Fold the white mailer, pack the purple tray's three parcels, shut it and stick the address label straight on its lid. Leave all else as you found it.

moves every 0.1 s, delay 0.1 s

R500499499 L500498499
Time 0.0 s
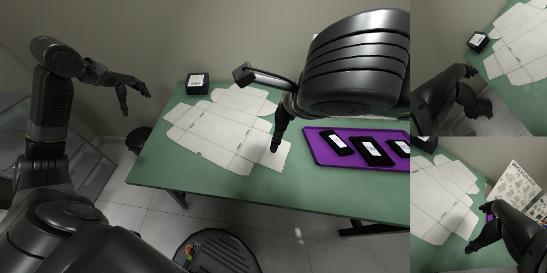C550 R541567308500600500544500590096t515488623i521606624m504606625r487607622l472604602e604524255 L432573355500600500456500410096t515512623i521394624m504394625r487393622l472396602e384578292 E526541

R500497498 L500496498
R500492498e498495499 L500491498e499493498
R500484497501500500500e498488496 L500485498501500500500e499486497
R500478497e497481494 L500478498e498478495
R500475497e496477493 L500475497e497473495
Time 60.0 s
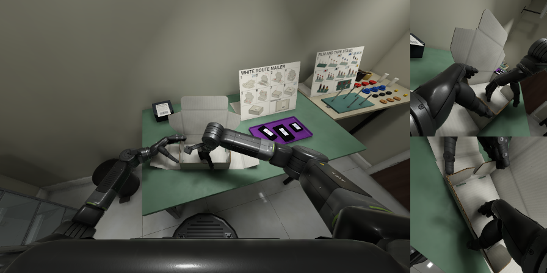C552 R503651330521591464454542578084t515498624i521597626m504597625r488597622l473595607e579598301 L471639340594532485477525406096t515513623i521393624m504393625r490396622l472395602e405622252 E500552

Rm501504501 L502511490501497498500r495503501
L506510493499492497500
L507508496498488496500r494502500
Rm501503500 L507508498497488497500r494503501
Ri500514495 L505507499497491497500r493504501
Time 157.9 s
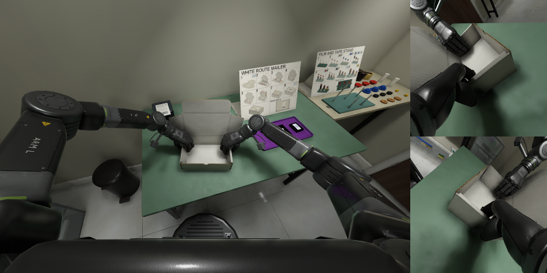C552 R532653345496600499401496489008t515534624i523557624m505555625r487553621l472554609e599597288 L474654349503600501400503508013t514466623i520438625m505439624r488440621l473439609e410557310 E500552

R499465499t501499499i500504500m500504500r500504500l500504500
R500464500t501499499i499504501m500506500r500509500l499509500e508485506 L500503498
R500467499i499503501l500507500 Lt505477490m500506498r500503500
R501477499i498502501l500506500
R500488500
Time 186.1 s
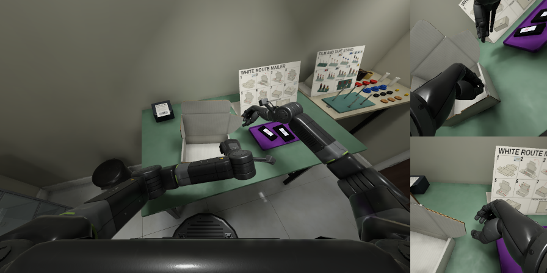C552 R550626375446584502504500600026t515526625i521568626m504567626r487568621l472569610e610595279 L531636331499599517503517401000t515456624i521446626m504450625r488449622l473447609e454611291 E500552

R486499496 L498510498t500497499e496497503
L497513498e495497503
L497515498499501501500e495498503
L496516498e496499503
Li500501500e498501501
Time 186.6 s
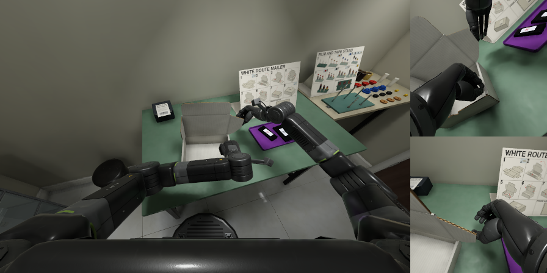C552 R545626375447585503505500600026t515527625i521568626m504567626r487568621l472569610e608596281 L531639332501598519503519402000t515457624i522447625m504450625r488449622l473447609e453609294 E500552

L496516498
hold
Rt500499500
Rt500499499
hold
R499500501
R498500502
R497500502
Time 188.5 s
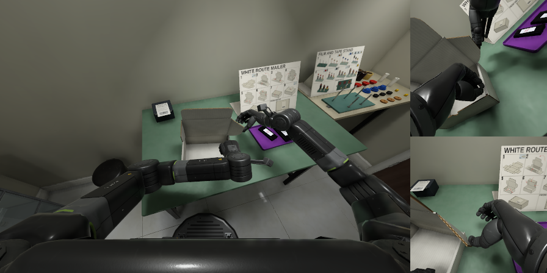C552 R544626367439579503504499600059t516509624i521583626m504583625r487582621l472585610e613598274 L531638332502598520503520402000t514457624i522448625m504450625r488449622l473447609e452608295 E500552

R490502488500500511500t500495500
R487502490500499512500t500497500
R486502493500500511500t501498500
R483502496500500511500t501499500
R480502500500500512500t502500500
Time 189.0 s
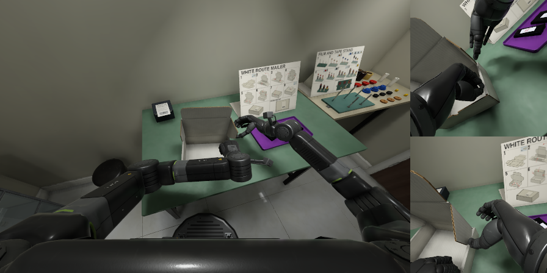C552 R539626361425566503503499600063t514505624i521583626m504583625r487583621l472585610e614601267 L531638332502598520503520402000t514457624i522448625m504450625r488449622l473447609e452608295 E500552

R478502503500500512500t501502501
R476502506500500511500t501503501
R476502510500500508500t501504501
R475501516t501505500
R478500521500501501500t501505500
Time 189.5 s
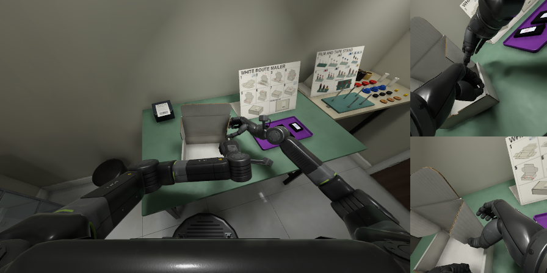C552 R528626362414551502503500600062t515506624i521583626m504583625r487583621l472585610e607607268 L531638332502598520503520402000t514457624i522447625m504450625r488449622l473447609e452608295 E500552

R481500523t500506500 Li500501500
R486501523
R490501521t499505500
R494500516t499505500
R498500509
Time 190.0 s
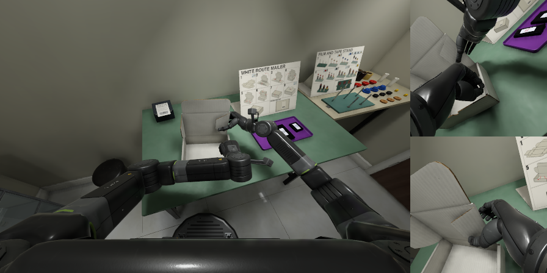C552 R520626371413550503503500600059t516509624i521583626m504583625r487583621l472585610e598609278 L531638332502598520503520402000t514457624i522447625m504450625r488449622l473447609e452608295 E500552

R500500500
R504501489
R509501480
R514501476
R518500477
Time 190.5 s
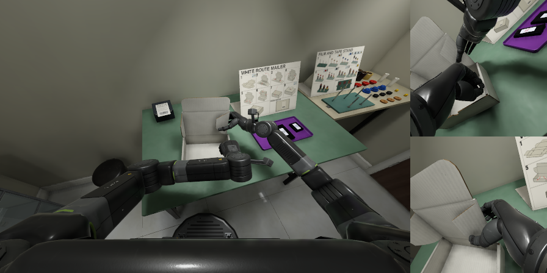C552 R521626371414550503503500600056t515512624i521583626m504583625r487583621l472585610e600609275 L531638332502598520503520402000t514457624i522448625m504450625r488449622l473447609e452608295 E500552

R522500481500500499500
R525499487500500496500t500500499
R525499495500499491500t500499500e520484495
R523499501499499490500t500497500
R520499503499500493500
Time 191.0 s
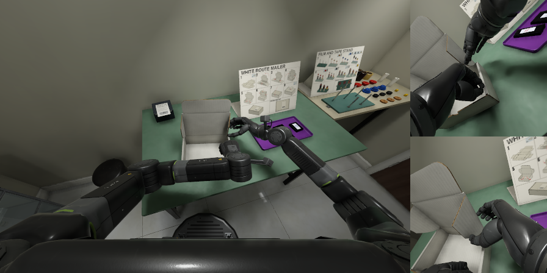C552 R533626361417555503504499600055t515513624i521583626m504583625r487583621l472585610e610605267 L531638332502598520503520402000t514457624i522447625m504450625r488449622l473447609e452608295 E500552

R515500502
R508500501
hold
hold
hold
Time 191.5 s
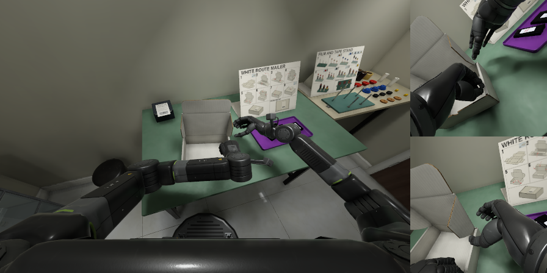C552 R539626361420560503504500600057t515511624i521583626m504583625r487583621l472585610e614602266 L531638332502598520503520402000t514457624i522447625m504450625r488449622l473447609e452608295 E500552

hold
R506498497t500495500i500504500m500504500r500504500l500504499 L496502496500499503500e501497502
R512495492t500490500i500510500m500510500r500510500l500509498 L493488492504498503500e500493506
R516494489t500485500i499514500m500515500r500515500l500512496 L484475486510498502500e492493507
R513493488t500485500i499514500m500515500r500514500l500511495 L471467481514499501500e481495506
R508495491r500509500l500507497 L457471482513500501500e467496505
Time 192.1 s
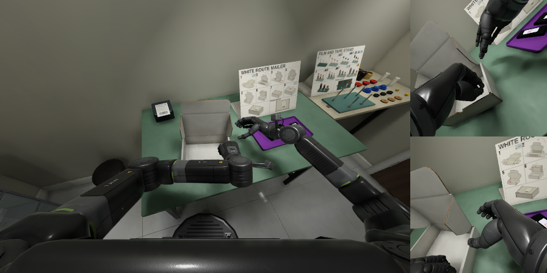C552 R543625358420560503504500600076t515502625i521593626m504592626r487593622l472594607e616599262 L528634328499596526504526404000t515457624i522447625m504450625r488449622l473447609e450607296 E500552

L448476488509501501500i499502499e456494504
L443484500504502501500e445490502
Rr500501500 L441489510500503501500e437486498
L440492516498503500500e432482493
L441492516497503500500t501497499e432479488
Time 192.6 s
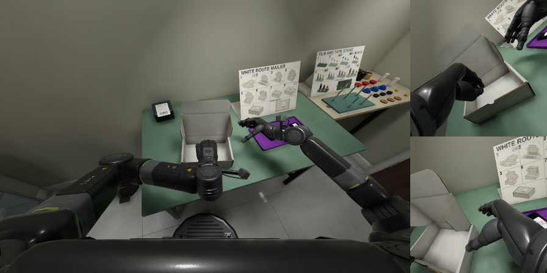C552 R546624356420560503504500600095t515492624i521601626m503602626r487602622l472601604e619598260 L503623326499592539502539408000t514457624i521447625m504450625r488449622l473447609e427603298 E500552

L441492515497503500500e433475482
L440492514497504501500e433470476
L441492513497504500500t501496499i500503499e436466470
L440492511497504500500e439463463
L440492505497503500500e444461457
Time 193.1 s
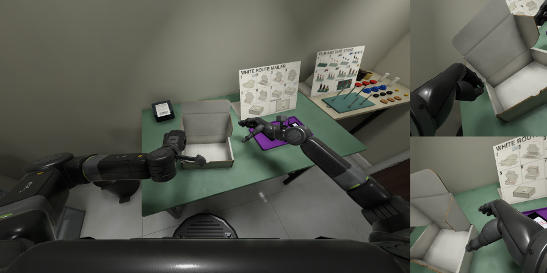C552 R546624356420560503504500600095t515492624i521601626m503602626r487602622l472601604e619598260 L477620333501594534496534406000t515457624i521446625m504450625r488449622l473447609e393589288 E500552

L440491498497503500500e449459450
L442491488497503500500e454457443
L443492481497504500500e462454437
L445493474497504500500
L447492471497503500500t500497499
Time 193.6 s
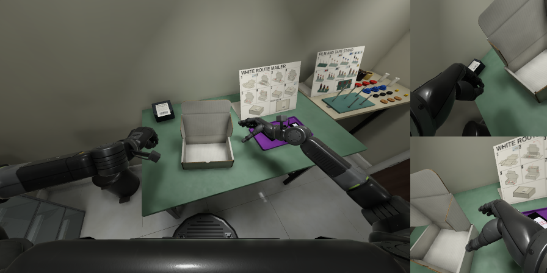C552 R546624356420560503504500600095t515492624i521601626m503602626r487602622l472601604e619598260 L445616332503596529490529405000t515456624i522447625m504450625r488449622l473447609e369568262 E500552

L449492469497503500500
L449492469497503500500
L449493469497504501500
L449493470497504501500
L451493471497503500500
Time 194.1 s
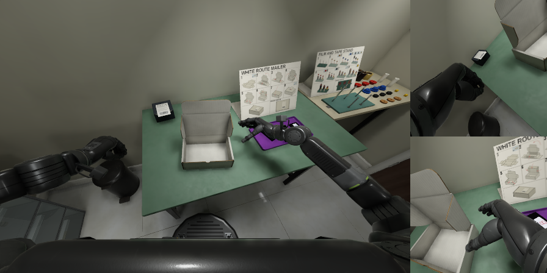C552 R546624356420560503504500600095t515492624i521601626m503602626r487602622l472601604e620598261 L419613317504597524484524404000t515456624i522447625m504450625r488449622l473447609e364542228 E500552

L455493474498503500500
L471495483
L489498494499501500500
hold
hold
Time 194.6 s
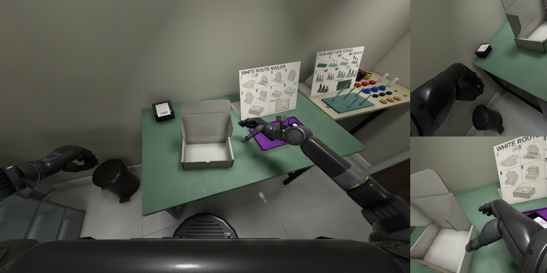C552 R546624356420560503504500600095t515492624i521601626m503602626r487602622l472601604e619598261 L401610306504598521480521404000t515456624i522447625m504450625r488449622l473447609e371524214 E500552

hold
hold
hold
R502500500
hold
hold
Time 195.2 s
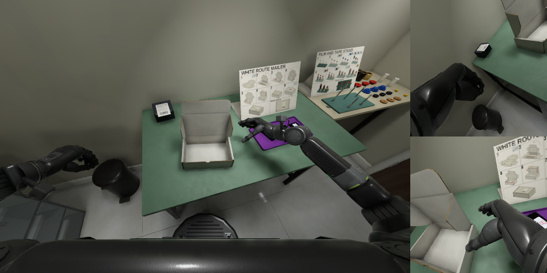C552 R546624356420560503504500600095t515492624i521601626m503602626r487602622l472601604e620598261 L401610306504598520480521404000t515456624i522447625m504450625r488449622l473447609e371524214 E500552

hold
B500497503
B500486513
B500472527
L506497500 B500459540
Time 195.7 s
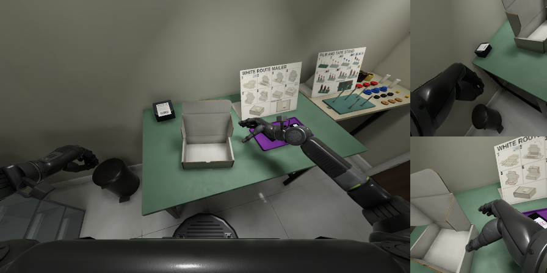C552 R547624356420561503504500600095t515492624i521601626m503602626r487602622l472601604e622598261 L402611306505598520480521404000t515456624i522447625m504450625r488449622l473447609e374524213 E500552

Lt501496499 B500450548
B500444553
B500445553
Lt500497499 B501451548
B501460539
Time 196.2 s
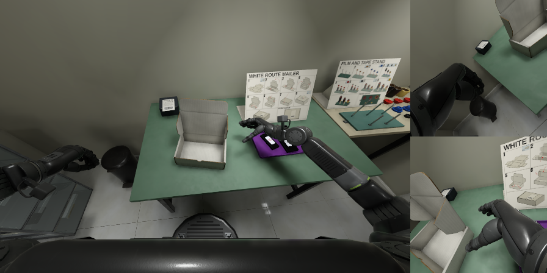C552 R546624356420560503504500600095t515492624i521601626m503602626r487602622l472601604e619598261 L402610306504598521480521404000t515456624i522447625m504450625r488449622l473447609e370524215 E500552

Li499503500 B500472527
B499486513
hold
hold
hold
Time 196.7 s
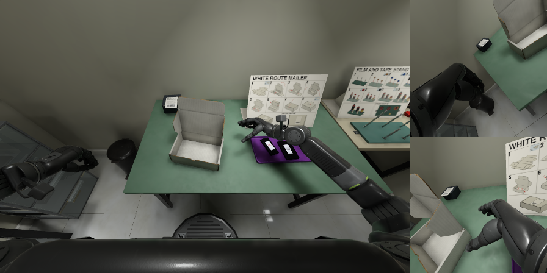C552 R545624356420560503504500600095t515492624i521601626m503602626r487602622l472601604e618598261 L400610306504598520480521404000t514456624i521447626m504450625r488449622l473447609e370524214 E500552

Li500502499
hold
hold
hold
Li500503499
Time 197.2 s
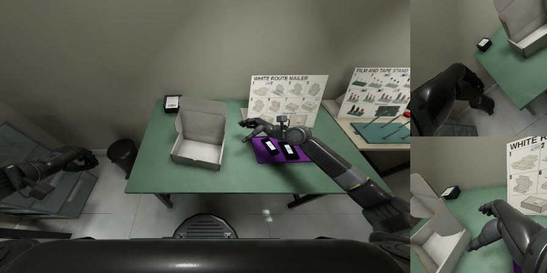C552 R546624356420560503504500600095t515492624i521601626m503602626r487602622l472601604e619598260 L401610306504598520480521404000t514456624i521447626m504450625r488449622l473447609e371524214 E500552

hold
Lt501496499
R501500501
R510500501497505497500
R520500501494510494500
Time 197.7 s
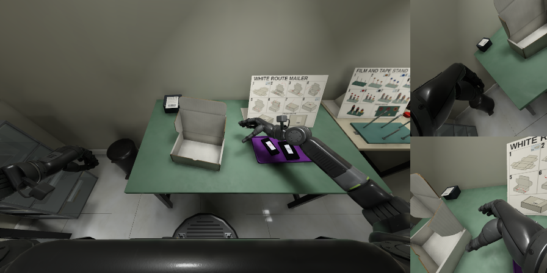C552 R546624356420560503504500600095t515492624i521601626m503602626r487602622l472601604e620598260 L402610306504598520480521404000t515456624i522447626m504450625r488449622l473447609e371524214 E500552

R527499500493514492500
R528499500492516491500
R528499500492517491500 Lt500497499
R527499500491517491500
R527500500491516491500
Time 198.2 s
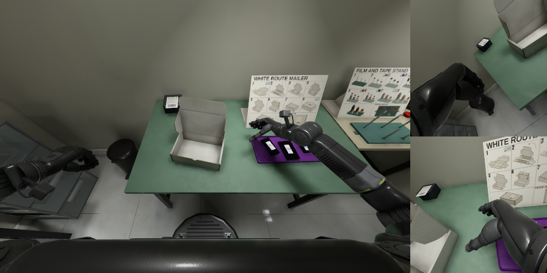C552 R559624356431571513528510596095t515492624i521601626m503602626r487602622l472601604e624593258 L401610306504598520480521404000t515456624i522447626m504450625r488449622l473447609e371524214 E500552

R527500500491516491500
R527500500492516491500
R527500500492516491500
R527500501492515491500
R527500501491516491500
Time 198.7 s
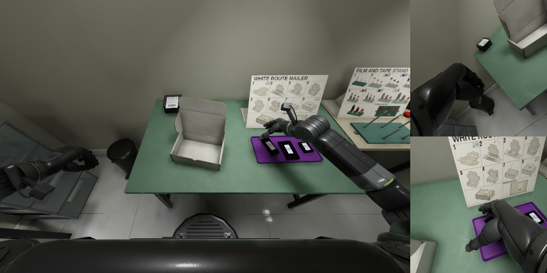C552 R573624356447583519555517582095t515492624i521601626m503602626r487602622l472601604e625591258 L401610306504598520480521404000t514456624i522447626m504450625r488449622l473447609e371524214 E500552

R527500501491516490500
R526500501491516491500
R526500501491516491500
R526501501492516491500
R527501501492516490500
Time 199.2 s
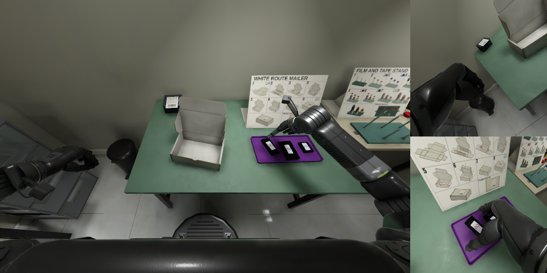C552 R587625356466592518578517560095t515492624i521601626m503602626r487602622l472601604e623590264 L401610306504598520480521404000t514456624i522447626m504450625r488449622l473447609e371524214 E500552

R527500501491516491500
R527500501491516491500
R527500502492516491500
R527501502492516491500
R527502502491516491500
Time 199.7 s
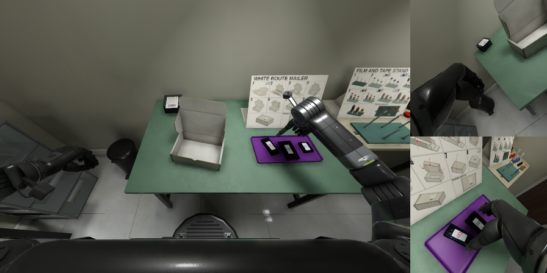C552 R602625356485598511594510533095t515492624i521601626m503602626r487602622l472601604e619590272 L401610306504598520480521404000t514456624i522447626m504450625r488449622l473447609e371524214 E500552

R525510501492515491500e491498516
R523521501493513492500e491501513 Lt501496499
R516531501495509495500
R507535501
R501526500 Lt500497499
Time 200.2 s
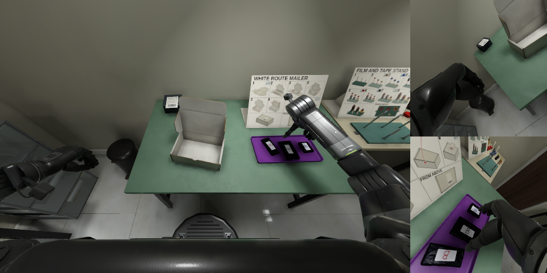C552 R614633356499600500600501509095t515492624i521601626m503602626r487602622l472601604e615591279 L401610306504598520480521404000t515456624i522447626m504450625r488449622l473447609e371523214 E500552

hold
hold
R500500500
hold
hold
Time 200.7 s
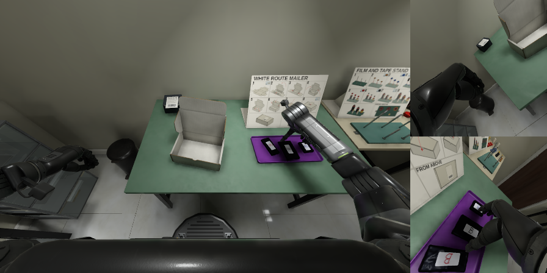C552 R614639356500600500600500509095t515492624i521601626m503602626r487602622l472601604e613593278 L401610306504598520480521404000t514456624i522447626m504450625r488449622l473447609e371523214 E500552

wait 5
R500499500500500499500
hold
hold
R501513501t500503500m501498500r500498500l500498501
R500526501500501500500i500498500m501497500r500497500
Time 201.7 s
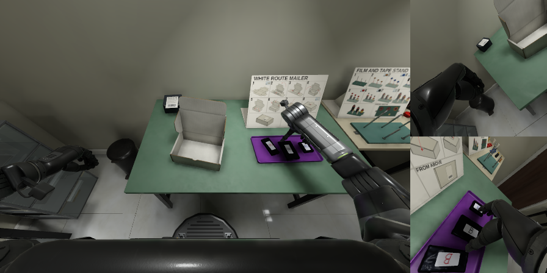C552 R614639356501600500600499509095t515492624i521601626m503602626r487602622l472601604e613593278 L401610306504598520480521404000t514456624i522447626m504450625r488449622l473447609e371523214 E500552

R500532500m500497500
R500528501t500501500i501500500m499500500
R501524500500501500500t500506501i501500500m500499500
R500520500t500500501
R500512500t500499500
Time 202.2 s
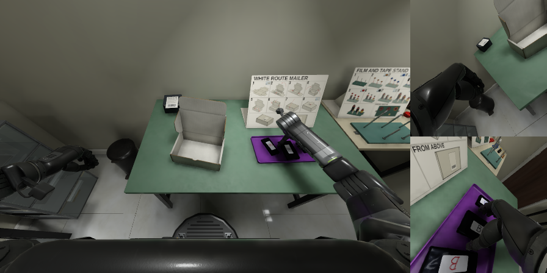C552 R614653356500600500600500507089t515496625i521600626m504599626r487600622l472599605e610598278 L401610306504598520480521404000t514456624i522447626m504450625r488449622l473447609e371523214 E500552

Lt501497499
hold
hold
hold
Lt500497499
